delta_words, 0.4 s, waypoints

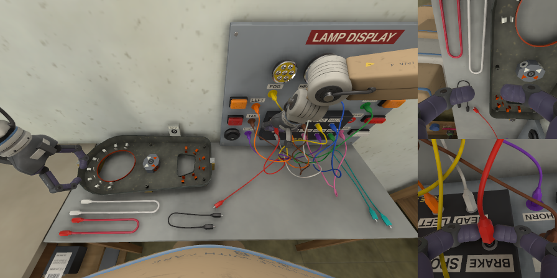R 255 448 412, 8 88 46, -99 1 15, 9, tips 0 -14 130, 0 13 130. L -348 401 203, 29 96 4, -13 0 99, 26, tips 0 22 130, 0 -21 131. Base. Head 0 50. Camera 1472, 0 77 64, 100 0 0

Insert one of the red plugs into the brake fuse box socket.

R up 1 away 4 tipaway 0 close 9t500508496i500486492 L right 0 open 1t500500500i500500500 B500500500 E502499
